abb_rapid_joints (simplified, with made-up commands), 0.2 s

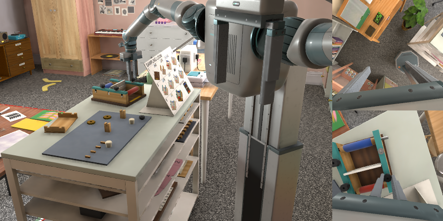R joints 46 101 -109 50 -35 54 6, 101 -945 110, 0 0 -100, -98 -21 0, 26. L joints 120 75 -82 123 -61 116 -125, 384 418 496, 0 0 -100, 0 -100 0, 128. Torso joints 855. Base. Camera 780 899 698, -41 -83 -38, -89 45 -2
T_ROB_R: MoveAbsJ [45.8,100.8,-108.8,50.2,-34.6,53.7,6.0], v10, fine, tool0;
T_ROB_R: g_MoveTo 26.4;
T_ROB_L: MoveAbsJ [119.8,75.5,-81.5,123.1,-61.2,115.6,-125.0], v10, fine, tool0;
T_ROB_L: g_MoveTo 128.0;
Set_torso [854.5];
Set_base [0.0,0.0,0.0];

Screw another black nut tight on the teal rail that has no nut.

T_ROB_R: MoveAbsJ [38.8,100.3,-105.3,50.0,-30.3,53.0,43.2], v150, fine, tool0;
T_ROB_R: g_MoveTo 0.2;
Set_base [0.1,0.0,0.0];
